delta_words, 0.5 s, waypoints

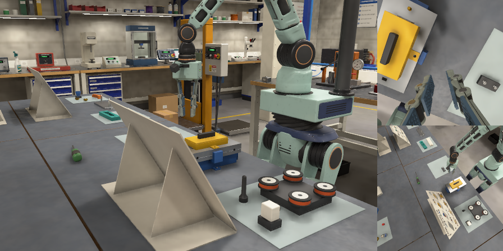R -4 271 1238, 1 100 0, -96 1 30, 26. Base. Camera 442, 0 26 97, 100 0 0

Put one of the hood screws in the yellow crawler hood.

R left 52 down 11 away 83 ccw 34 tipleft 1 B500500500
